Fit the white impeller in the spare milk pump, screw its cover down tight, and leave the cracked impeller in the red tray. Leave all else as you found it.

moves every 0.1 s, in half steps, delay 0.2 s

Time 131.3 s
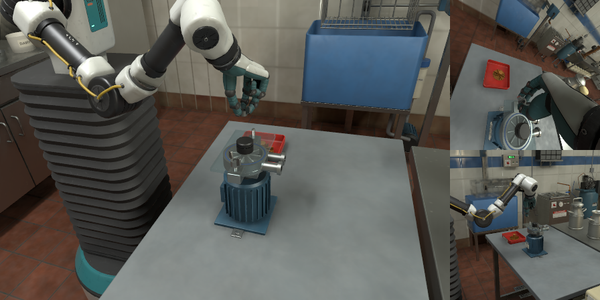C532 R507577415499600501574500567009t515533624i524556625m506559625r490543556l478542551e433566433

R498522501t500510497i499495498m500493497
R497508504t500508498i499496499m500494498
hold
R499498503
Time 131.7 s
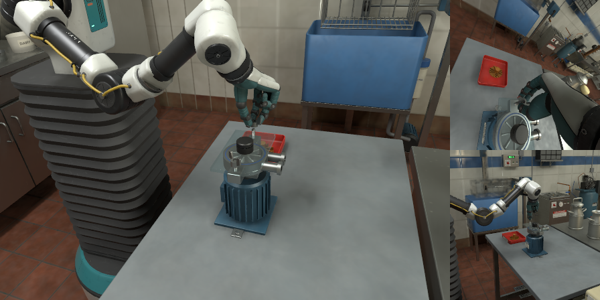C532 R509582414499600500574500567009t515533624i524556625m506559625r490543556l478542551e433567434

hold
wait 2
R498502505
R497508508499500498500
R498510505
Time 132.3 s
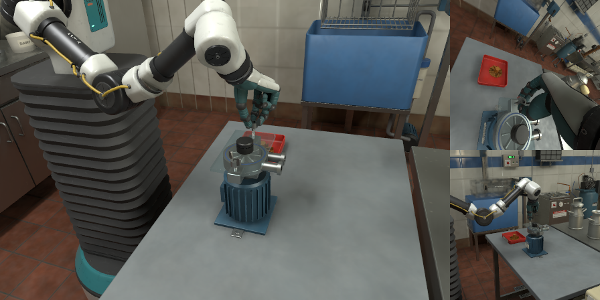C532 R509582414500600500574500567009t515533624i524556625m506559626r490543556l478542551e433567434

R499506503
R499502503
hold
R499498503
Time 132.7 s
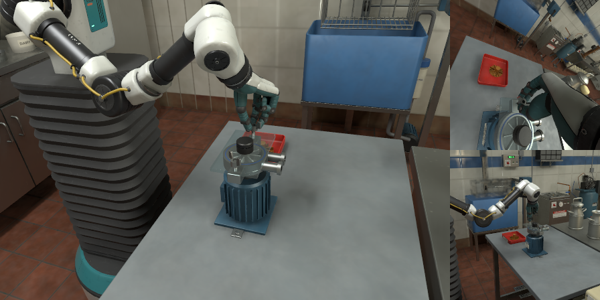C532 R509584415500600500574500567009t515533624i524556625m506559626r490543556l478542551e432569435

hold
hold
hold
R497504504
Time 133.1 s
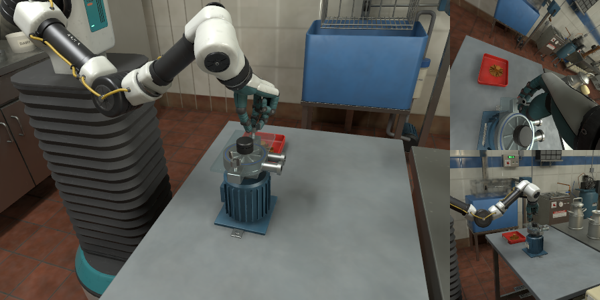C532 R509585415500600500574500567009t515533624i524556625m506558626r490543556l478542551e432569435

R497512504500502500500
R499508503500514500500
R499500503500530500500
R499500503500542500500t500511497m500494497
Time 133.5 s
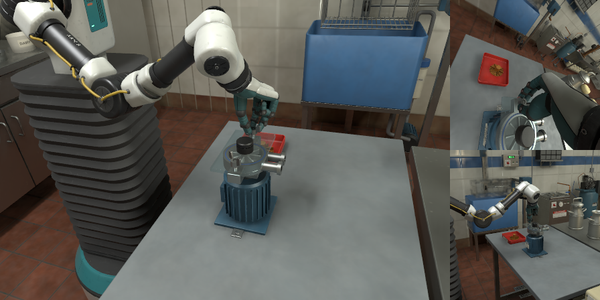C532 R509587415500600500575500566009t515532624i524555625m506558625r490543556l478542551e431570435

R498500501500548500500t501513496
R498500501500554500500t503514495i499496498m500492496
R498500501498556501500t503514496
R498500501498556501500
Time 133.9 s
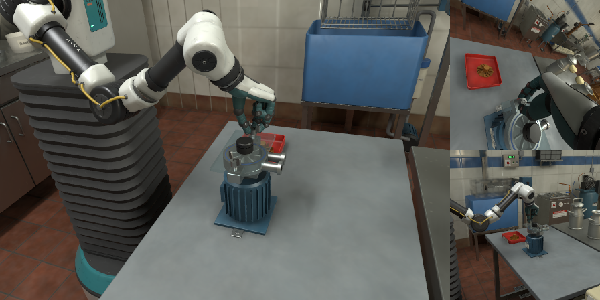C532 R509587415501600500592499539009t513533624i524555625m506559625r490543556l478542551e428575438

R498500501500550500500t502510497i499497499m499493497
R498498501500532500500t501503499i500499500m500497499
Rt500499500i500501500m500501500
Rt500497500i500503500m500503500
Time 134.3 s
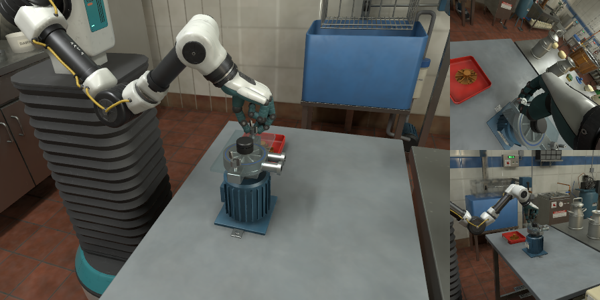C532 R509587415501600500600499503009t513533624i524555625m507560625r490543556l478542551e427581445

Rt500495500i500505500m500505500
Rt501491500i500512500m500509500r500500503l501498502
Rt502494501i500513500m500507500r500499504l500499503
Rt502497501i500508500m500503500r500498507l501498506
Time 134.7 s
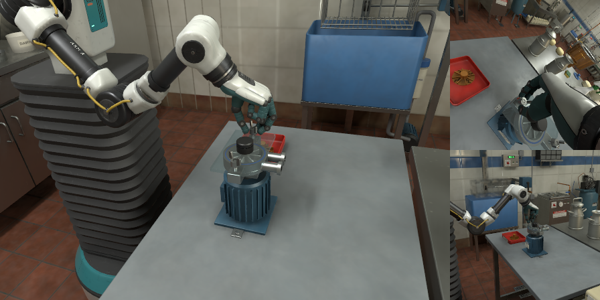C532 R509587415500600500600500500017t513529624i524560625m507564625r490543556l478542551e427581446

Ri500502500r500499504l500499504
R500494504r500500504
Ri500499500r500500502l500500502
R500496504r500500502
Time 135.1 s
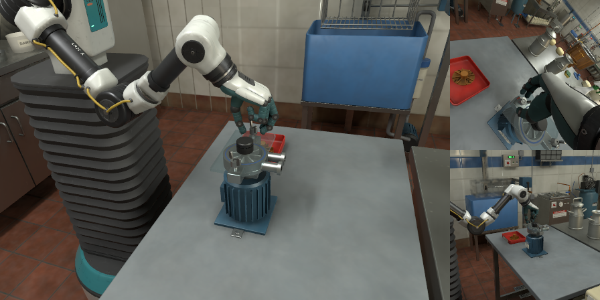C532 R509587415500600500600500500029t515525625i524569625m507568625r490541563l478540556e427581446

Rr500500502
Rr500500502l501500501
Rr500499501
R499478503r500499501l500500501
R499446503
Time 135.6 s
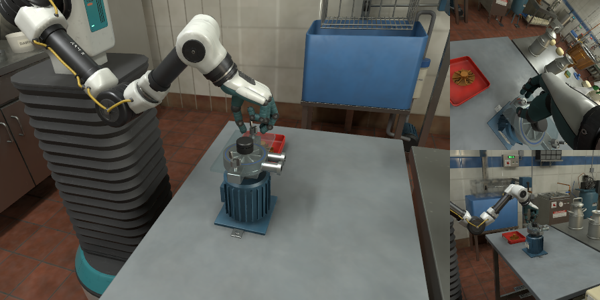C532 R509587415500600500600500500029t515525625i524569625m507568625r490541566l479539559e427581446

R498434501503498492500
R495450498512496479500
R491476495515496471500
R492502497514496473500
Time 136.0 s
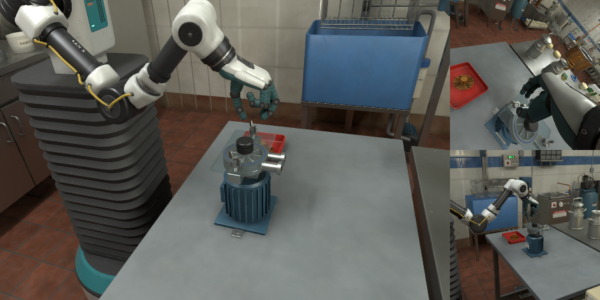C532 R509577415505600502600495502029t515525625i524569625m507568625r490540566l478539559e430578444

R496512500511496481500
R499508503506498490500
hold
R500498504499500498500
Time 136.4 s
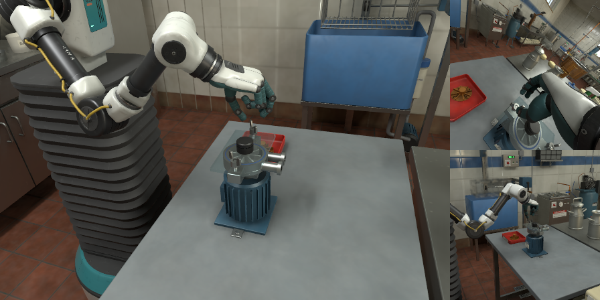C532 R509578414521597512598479503029t515525625i524569625m507568625r490540566l478540559e419583437

R499498503
hold
hold
hold
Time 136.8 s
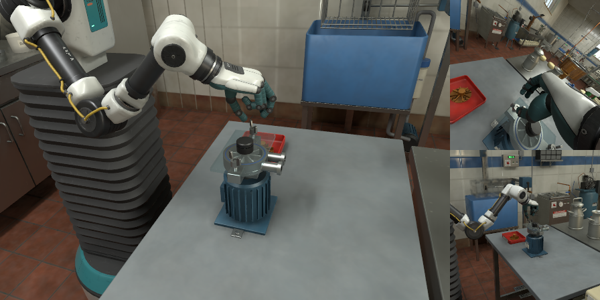C532 R509578415522597512597477503029t515525625i524569625m507568625r490540566l478540559e418583436

hold
Rt515507500i501511501m500505501r500500501
Rt540525492i502536498m500528504r500498514l501499507
Rt551544476i503559484m499559496r497524546l497508531
Rt537558461i502558475m498572480r493575548l486543544
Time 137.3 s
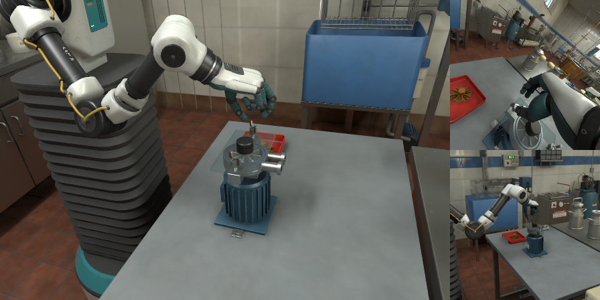C532 R509578414522597512597477503030t522528625i524574626m507571626r490540567l478539559e418583436

Rt504559455i500537478m497551478r493605515l479576524
Rt487540469m498524484l481571500
Rt490517487i500506494m499510491r499530486l492537489
Rt498499502i497493507m500498502r500503497l498509494
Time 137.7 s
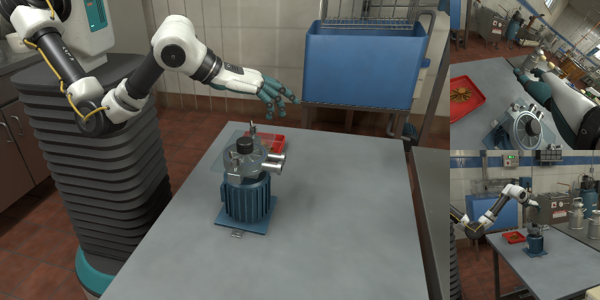C532 R509578414522597512597477503033t568593582i527638603m505644611r483624614l461594604e418583436

Rt498485510i491464523m499463517r501474515l500495503
Rt488472513i491430527m500413507r504431510l508462511
Rt476460507i495422516m502406470r506407477l517430491
Rt469457496i499442502m503435453r506429451l518434467
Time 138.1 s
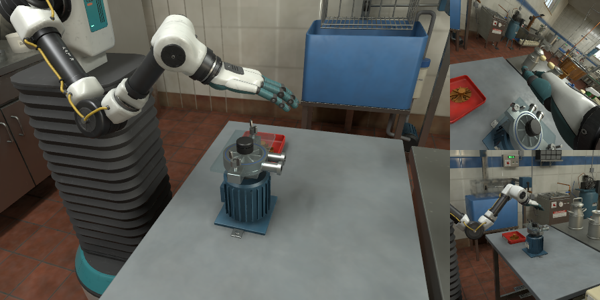C532 R509578415522597512597477503004t555589586i518607623m504609625r484611618l459605599e418583436

Rt476469493r503469455l519465457
Rt485484496r501495479l509493475
Rt494495497i500496499m500499494r500499493l501499491
Rt498498498r500500495l501500496
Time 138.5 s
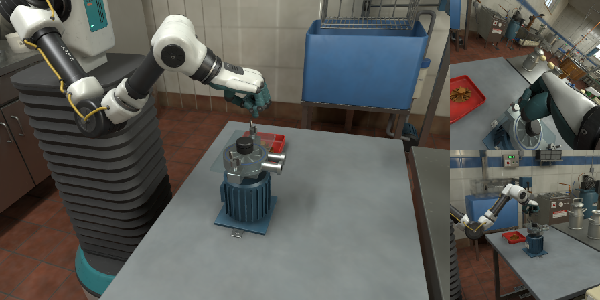C532 R509578414522597512597477503000t528548584i517551626m506544579r490540572l478539566e418583436

Rt498498499l500500497
Rt498499499
Rt498500498
hold
